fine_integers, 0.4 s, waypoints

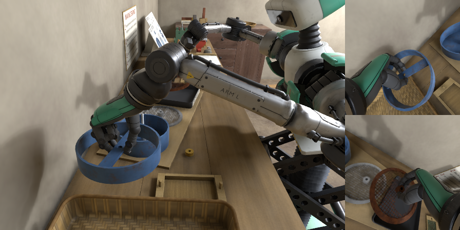R 570 -92 134, 0 0 -100, 100 -4 0, 15, tips 16 33 124, 24 63 126, 6 61 124, -10 42 56, -22 41 51. L 569 471 183, 1 0 -100, -100 10 -1, 19, tips 15 -30 124, 24 -64 125, 6 -64 124, -10 -43 56, -22 -42 51. Base. Camera 391 866 486, 15 -87 -48, -98 -18 2
57010,-9157,13417,-22681,-21724,56,1495,1560,3252,12378,2384,6348,12552,620,6147,12436,-976,4190,5614,-2181,4124,5129,56855,47081,18295,-21039,23241,-102,1875,1458,-2994,12377,2372,-6371,12464,555,-6367,12433,-1023,-4276,5609,-2210,-4219,5071,0,0,0

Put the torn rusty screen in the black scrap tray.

55972,-17474,10417,-23242,-21033,117,97,1689,4949,11850,2184,5348,12152,594,5648,12177,-984,4206,5581,-2149,4125,5134,56761,47131,18502,-21029,23228,-96,409,1515,-4809,11778,2246,-5454,12181,527,-5414,12001,-1056,-4221,5598,-2172,-4219,5058,3,2,0
